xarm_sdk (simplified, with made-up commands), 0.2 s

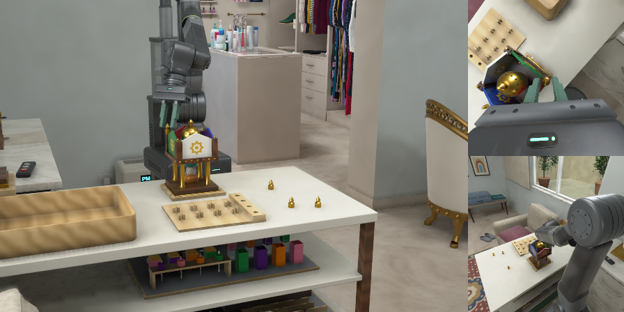R 405 -210 204, 24 -29 -93, -77 -64 -1, 26. Base. Camera 2105 -822 564, -87 43 -25, 44 90 0
arm.set_servo_cartesian([405.3, -210.2, 204.1, -179.7, -22.0, -50.5])
arm.set_gripper_position(204)
base.move(0.0, 0.0, 0.0)

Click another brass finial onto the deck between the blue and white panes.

arm.set_servo_cartesian([406.7, -209.5, 219.2, -179.9, -21.9, -50.4])
base.move(0.0, -0.1, 0.0)
